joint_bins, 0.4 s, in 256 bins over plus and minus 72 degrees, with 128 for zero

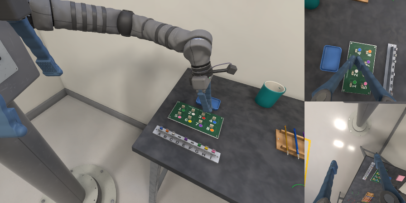R joints 115 34 -76 123 -101 125 -140, 327 -94 1189, 0 0 -100, -18 98 0, 124. L joints 74 34 -74 77 -137 86 -5, 711 194 915, 35 -14 -93, -37 -93 0, 0. Camera 533 -263 1364, -7 72 -69, 99 12 3

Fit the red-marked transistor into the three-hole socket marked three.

128 128 128 128 128 128 128 255 127 128 128 127 128 127 128 0
